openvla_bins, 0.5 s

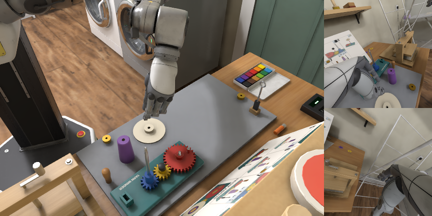R -481 69 461, 3 70 71, 27 68 -68, 104, tips 9 -10 133, 25 112 135, 7 113 135, -11 113 131. L -43 8 721, -31 68 66, -10 -72 69, 8, tips 16 -33 135, 16 -68 136, 7 -47 80, -11 -43 71. Camera 651, -3 -70 -71

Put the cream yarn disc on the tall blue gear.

128 128 128 128 128 128 255 128 128 128 128 128 128 128 128 128 128 128 128 129 137 158 127 128 128 71 127 135 128 128 121 128 128 128 128 128 128 128
